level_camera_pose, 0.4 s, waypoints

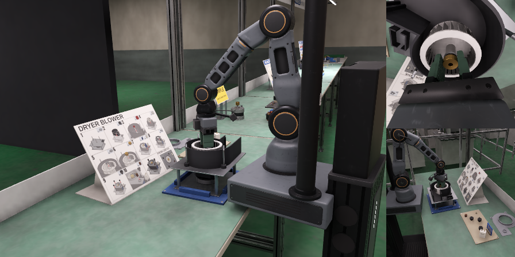R 39 386 1204, 0 100 0, 23 0 -97, 29. Base. Camera 550, -1 26 96, 100 3 0
R510596551500600500523500403029 B500500500

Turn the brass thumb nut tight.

R510596551500600500522500403040
